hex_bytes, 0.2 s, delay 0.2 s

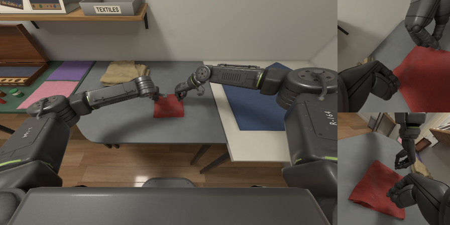R 63 471 425, 0 100 0, -97 0 23, 0, tips 12 43 100, 22 41 105, 3 40 105, -11 42 102, -23 44 92. L -70 477 428, 0 100 -1, -11 -1 -99, 0, tips 10 -35 101, 19 -39 104, 3 -42 105, -11 -42 102, -23 -44 92. Base. Head 0 54. Camera 527, 0 82 58, 100 0 0

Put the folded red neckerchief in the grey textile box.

7FC88384F80080B6BFFFF8008008008008008008008008008008008008008008008127FD839800800800FFF8226FE7887E78907C280A8537D2800800800800800800800800800800800
